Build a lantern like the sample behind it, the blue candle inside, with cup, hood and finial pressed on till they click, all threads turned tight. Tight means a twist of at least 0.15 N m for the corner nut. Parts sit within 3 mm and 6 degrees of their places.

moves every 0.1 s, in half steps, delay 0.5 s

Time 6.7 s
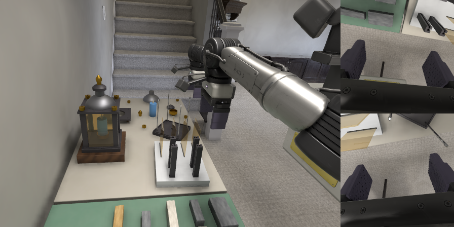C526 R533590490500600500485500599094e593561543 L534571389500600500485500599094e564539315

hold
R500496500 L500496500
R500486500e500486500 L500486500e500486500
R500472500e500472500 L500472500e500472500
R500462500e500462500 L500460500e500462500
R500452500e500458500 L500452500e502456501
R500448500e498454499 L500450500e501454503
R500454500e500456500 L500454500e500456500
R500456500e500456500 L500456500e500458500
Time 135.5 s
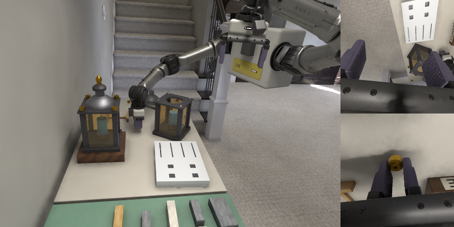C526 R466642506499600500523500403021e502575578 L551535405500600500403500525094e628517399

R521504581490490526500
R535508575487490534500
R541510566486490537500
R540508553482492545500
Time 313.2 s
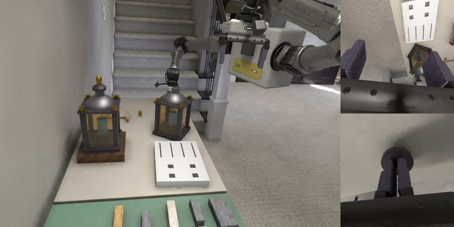C526 R509636585500600500499500600007e523560660 L551535406500600500403500525094e628517399

R502428398e434490407
R502432396e437484400
R502434396e444482394
R502434396e451476393
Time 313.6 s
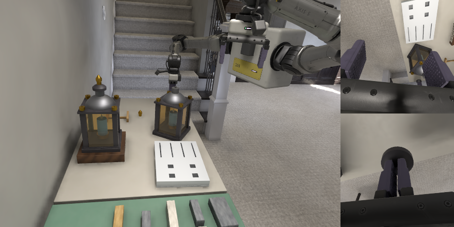C526 R510614572500600500499500600007e517556653 L551535406500600500403500525094e628517399

R502434396
R502434396
R502434396
R504434397
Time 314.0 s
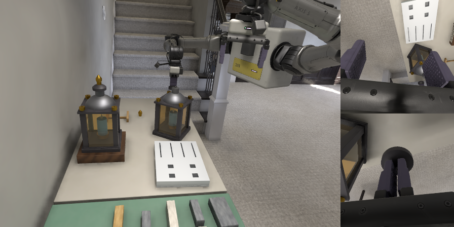C526 R510599550500600501499499600007e503554631 L551535406500600500403500525094e628517399

R503436400
R503446409
R501484439
R500520470
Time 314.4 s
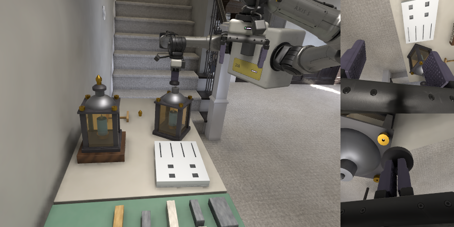C526 R511584527500600501499499600007e496547607 L551535406500600500403500525094e628517399

R501526492
hold
hold
hold
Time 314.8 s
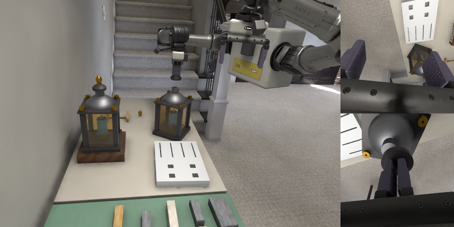C526 R511574509500600501499499600007e495542588 L551535405500600500403500525094e628517399

R497516501
R497528501
R500526500
R500518500
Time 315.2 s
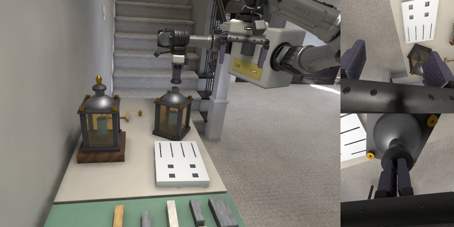C526 R511578508500600500499500600007e495543587 L551535406500600500403500525094e628517399

R500514500
R500512500e499502506
Re500496500
hold
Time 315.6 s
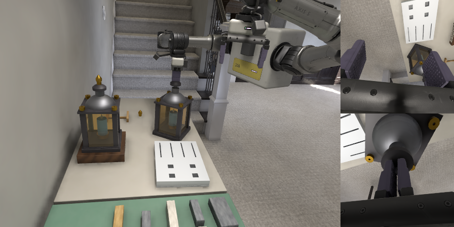C526 R511582508500600500499500600007e495546587 L551535406500600500403500525094e628517399

hold
hold
R500504500
R500508500
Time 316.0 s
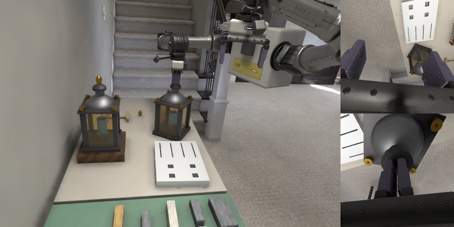C526 R511584508500600500499500600007e495546587 L551535406500600500403500525094e628516399

R502514501
R504522502
R504528502
R505534502
hold
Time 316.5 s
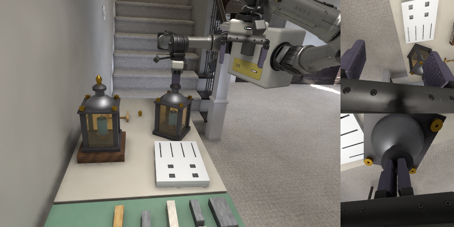C526 R511584508500600500499500600007e495546587 L551535406500600500403500525094e628517399

hold
hold
R504524502
R501516503
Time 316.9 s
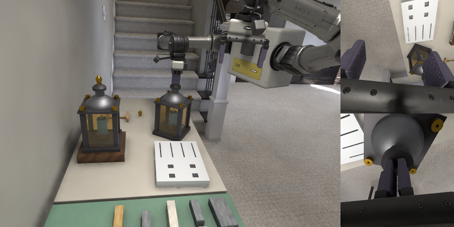C526 R511584508499600500499500600007e495547587 L551535406500600500403500525094e628517399

R499508502
R499502502501500498515
hold
R498500499
hold
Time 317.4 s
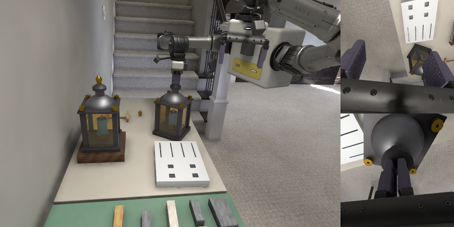C526 R511585508499600500499500600007e495547587 L551535405500600500403500525094e628517399

R500500500
hold
hold
hold
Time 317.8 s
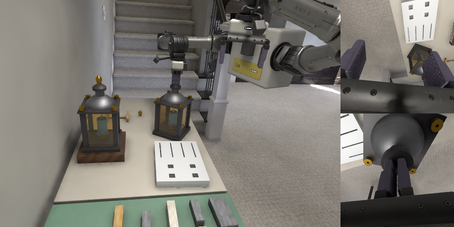C526 R511585508500600500499500600007e495547587 L551535406500600500403500525094e628517399

R499474502
R493448506500500500524
R470450524
R447476546
R433520562
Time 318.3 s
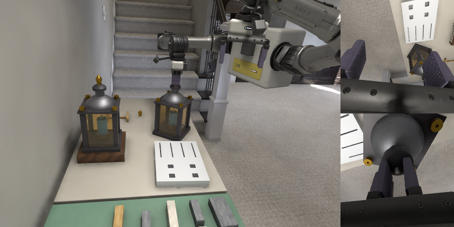C526 R511585508500600500499500600022e495547587 L551535406500600500403500525094e628517399

R429558567
R429576567e507534573
R427578566e509528568
R425578565
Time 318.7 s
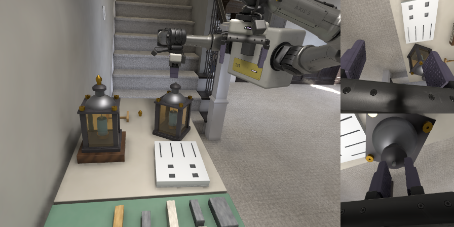C526 R505576513500600500499500600034e495543593 L551535405500600500403500525094e628517399

R427578566
R429578567
R430580565
R435586559
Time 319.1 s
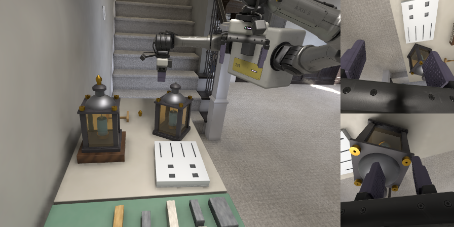C526 R489590527501600500499500600046e496549608 L551535406500600500403500525094e628517399

R445596550
R458604536e510538507
R472606525e507536494
R485592513
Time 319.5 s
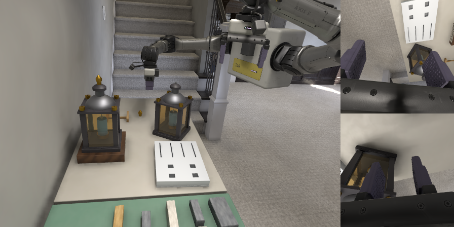C526 R474607542501600500499500600046e499557619 L551535406500600500403500525094e628517399

R494570504
R498538499
hold
hold
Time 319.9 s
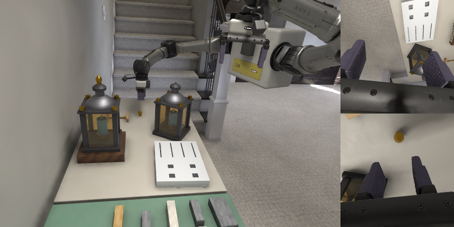C526 R464629550501600500499500600046e501565621 L551535406500600500403500525094e628517399

hold
R501516498500500500497
R501532498500500500493
R503542499
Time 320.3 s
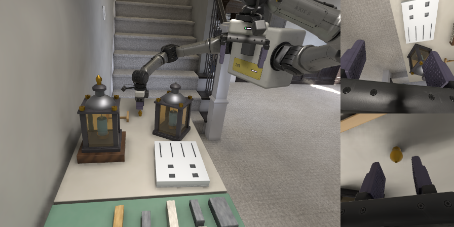C526 R463639551500600500499500600046e502569619 L551535406500600500403500525094e628517399

R500544500500500500490
R500540500
R500532500
R498516499
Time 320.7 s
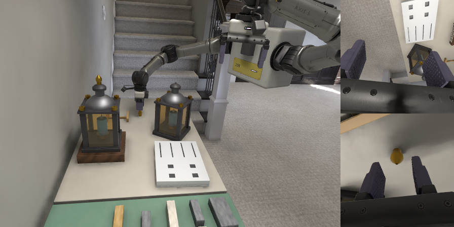C526 R463642551500600500499500600046e502571618 L551535406500600500403500525094e628517399

R498506499
hold
R502500501500500500479
hold
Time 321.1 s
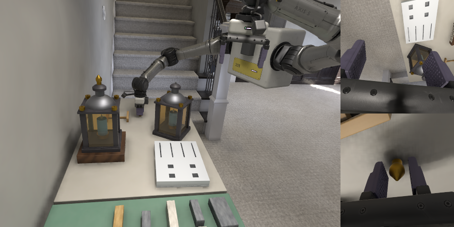C526 R463650551501600500499500600036e503575616 L551535406500600500403500525094e628517399

R500500500
hold
hold
hold
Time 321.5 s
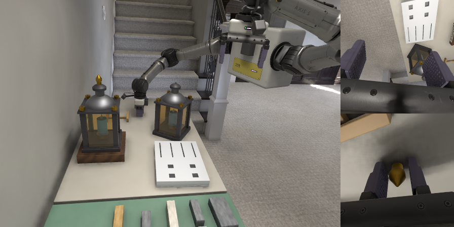C526 R463651551500600500499500600036e503576616 L551535406500600500403500525094e628517399

hold
hold
R500474500
R500446500e495468517
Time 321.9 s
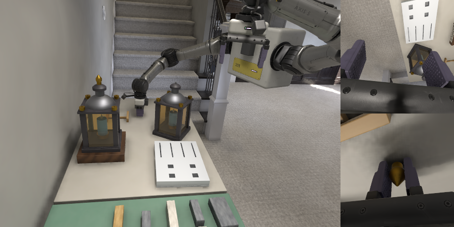C526 R463651551500600500499500600023e503576616 L551535406500600500403500525094e628517399

R501416498e491454520
R505398493e491452520
R515388485500500500500e491450516
R528390475
R540396463
R551406455
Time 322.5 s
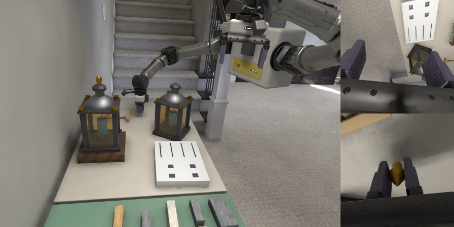C526 R463641550500600500499500600023e502570618 L551535406500600500403500525094e628517399

R559414445
R566422440
R570426437e486470457
R570430437e486464452
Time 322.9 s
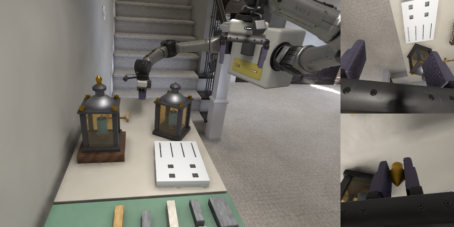C526 R469617545500600500499500600023e500560620 L551535406500600500403500525094e628517399

R569428439
R570428437
R570428437
R570430437
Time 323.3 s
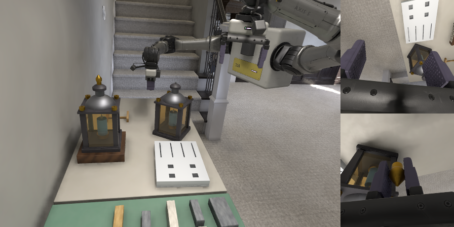C526 R483599533500600500499500600023e498554613 L551535406500600500403500525094e628517399

R568432440
R562442444
R540482463
R518520484
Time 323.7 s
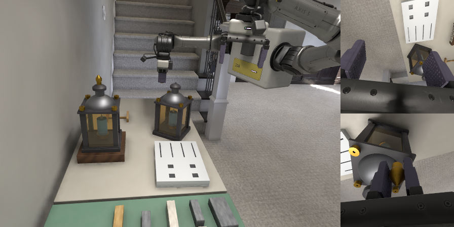C526 R498584519500600500499500600023e495547601 L551535406500600500403500525094e628517399

R505526498
hold
hold
R498500499
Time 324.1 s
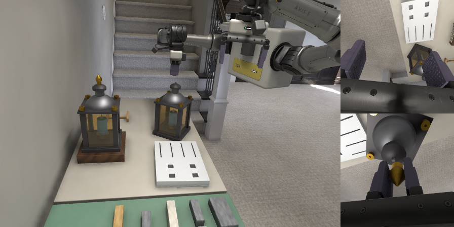C526 R511573508500600500499500600023e495541587 L551535405500600500403500525094e628517399

hold
hold
R498514499
R498526499
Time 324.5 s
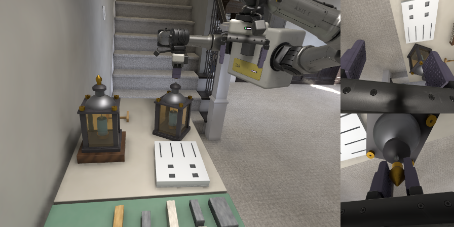C526 R511576508500600500499500600023e495543587 L551535406500600500403500525094e628517399

R500526500
R500516500
R500512500
R500512500
R500508500
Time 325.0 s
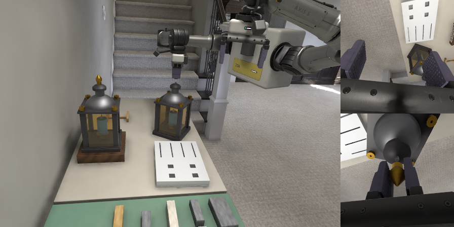C526 R511579508500600500499500600023e495545587 L551535406500600500403500525094e628517399

hold
hold
R500502500500500500510
hold
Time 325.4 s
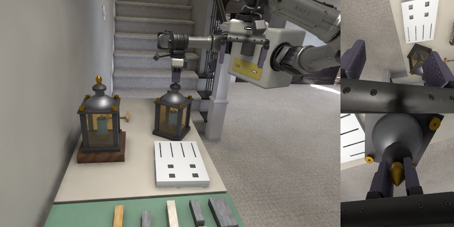C526 R511582508500600500499500600023e495547587 L551535406500600500403500525094e628517399

hold
hold
hold
hold
R500492500
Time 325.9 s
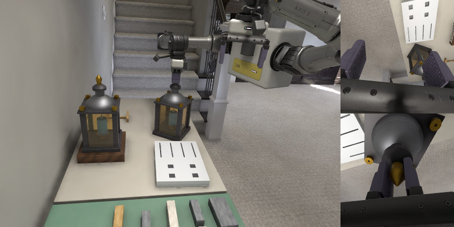C526 R511583508500600500499500600028e495547587 L551535406500600500403500525094e628517399

R500476500
R500464500e498476499
R500464500e500474500
R500474500
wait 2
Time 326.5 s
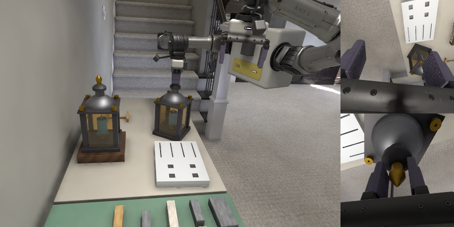C526 R511582508500600500499500600033e495546587 L551535406500600500403500525094e628517399

hold
R500500500500500500480
hold
hold
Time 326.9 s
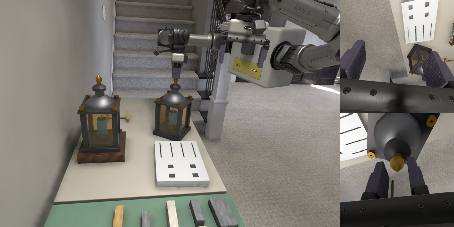C526 R511575508500600500499500600033e495542587 L551535406500600500403500525094e628516399

hold
hold
hold
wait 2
R500504500
